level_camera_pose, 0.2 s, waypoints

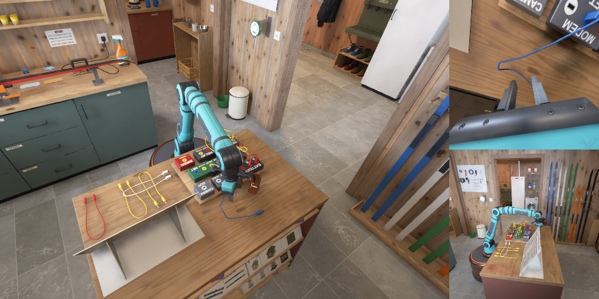R 70 854 637, 11 99 -4, 32 0 95, 30. Base. Camera 979, 3 67 74, 100 -4 0
R518713409511599496532500595030 B500500500

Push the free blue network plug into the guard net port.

R529719408500600500597500525030
